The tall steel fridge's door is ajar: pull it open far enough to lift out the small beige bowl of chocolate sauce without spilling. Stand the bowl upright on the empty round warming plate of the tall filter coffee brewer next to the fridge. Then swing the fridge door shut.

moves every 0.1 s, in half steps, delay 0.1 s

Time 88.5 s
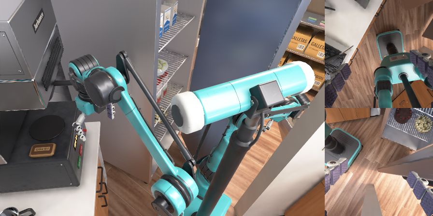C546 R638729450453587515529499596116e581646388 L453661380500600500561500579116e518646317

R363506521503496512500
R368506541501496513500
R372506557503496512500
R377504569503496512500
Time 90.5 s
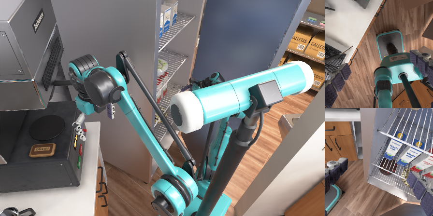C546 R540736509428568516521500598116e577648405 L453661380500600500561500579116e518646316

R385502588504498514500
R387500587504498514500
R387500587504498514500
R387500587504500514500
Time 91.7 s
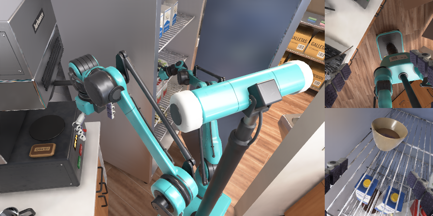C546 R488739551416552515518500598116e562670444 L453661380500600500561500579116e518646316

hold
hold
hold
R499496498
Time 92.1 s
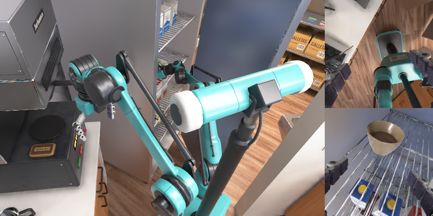C546 R485739553415550515518500598116e561673446 L453661380500600500561500579116e518646316

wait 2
R493498499
R485502500
R469508504
R456514508
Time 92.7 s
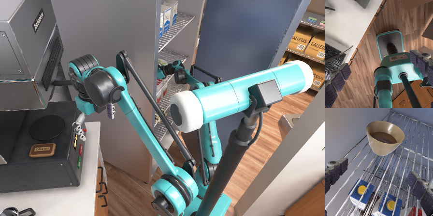C546 R484739554415550515518500598116e561673446 L453661380500600500561500579116e518646316

R444518511
R436522512
R431520512
R429516513
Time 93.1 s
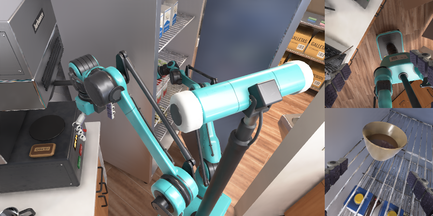C546 R475743556415550515517500598116e557677449 L453661380500600500561500579116e518646316

R429510511
R429504511
R430500508
R436498508
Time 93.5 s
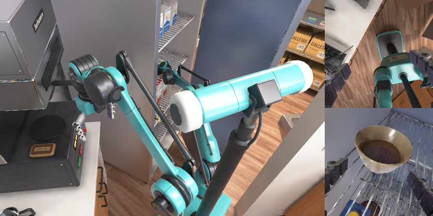C546 R463746559415551515517500598116e551684453 L453661380500600500561500579116e518646316

R450498504
R465496504
hold
hold
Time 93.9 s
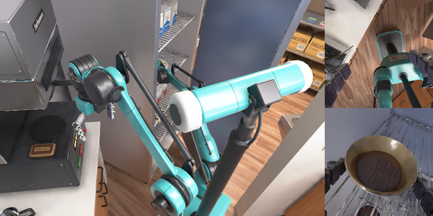C546 R454746560415551515518500598116e547689454 L453661380500600500561500579116e518646316

hold
R500496496
hold
hold
R501496497500500500467
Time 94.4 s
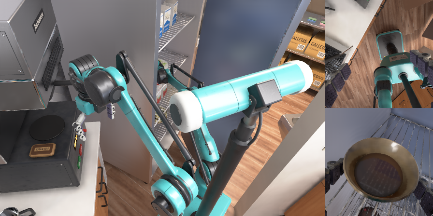C546 R453746561415550515518500598116e546689454 L453661380500600500561500579116e518646316

hold
hold
hold
hold
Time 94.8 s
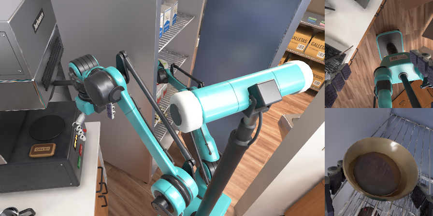C546 R453746561415550515518500598096e546689455 L453661380500600500561500579116e518646316

hold
R501494497
R501490497
R505482496
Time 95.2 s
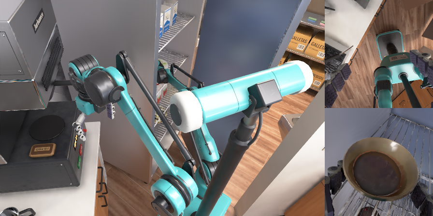C546 R453746561415550515518500598096e546689455 L453661380500600500561500579116e518646316

R511472495
R518464492
R525462492
R523468492
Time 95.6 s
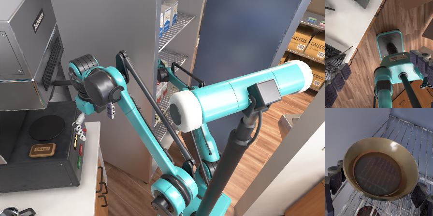C546 R455743560415551515518500598096e547687454 L453661380500600500561500579116e518646316

R518474492
R511484495
R507488495
hold
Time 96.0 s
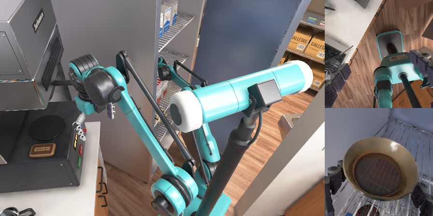C546 R457740560415550515518500598096e549684452 L453661380500600500561500579116e518646316

hold
hold
R506494493
R513494490
